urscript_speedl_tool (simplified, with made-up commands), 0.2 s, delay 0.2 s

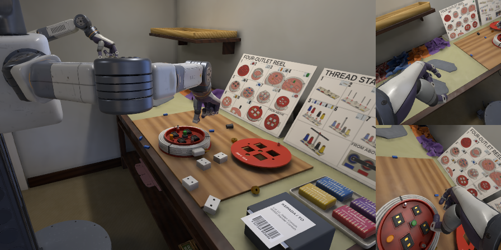R 48 336 825, -9 100 5, 48 0 88, 17, tips 17 23 106, 17 67 107, 7 44 73, -10 40 65, -22 39 59. L -403 195 1304, 11 93 -36, -95 -2 -32, 27, tips 15 -14 124, 21 -77 125, 6 -34 76, -9 -32 67, -20 -34 61. Base. Camera 1225, 0 39 92, 100 0 0

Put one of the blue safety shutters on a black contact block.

right: speedl(in_tool([-0.011, 0.060, 0.008, -0.09, -0.06, 0.67]), a=5)
right: rq_move(206)
right: set_thumb([0.000, 0.000, 0.000])
right: set_index([0.000, 0.000, 0.000])
right: set_middle([0.000, 0.000, 0.000])
right: set_ring([0.000, 0.000, 0.000])
right: set_little([0.000, 0.000, 0.000])
left: speedl(in_tool([0.000, 0.000, 0.000, 0.00, 0.00, 0.00]), a=5)
left: rq_move(184)
left: set_thumb([0.000, 0.000, 0.000])
left: set_index([0.000, 0.000, 0.000])
left: set_middle([0.000, 0.000, 0.000])
left: set_ring([0.000, 0.000, 0.000])
left: set_little([0.000, 0.000, 0.000])
set_base([0.000, 0.000, 0.00])
